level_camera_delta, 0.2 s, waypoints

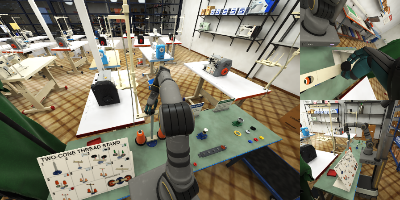R 11 419 401, 0 100 0, -61 0 -79, 35, tips 13 15 104, 17 63 105, 3 63 105. Base. Camera 775, 0 64 77, 100 0 0

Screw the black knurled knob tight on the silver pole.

R501500501500506500491t500504500i500495500m500495500 B500500500
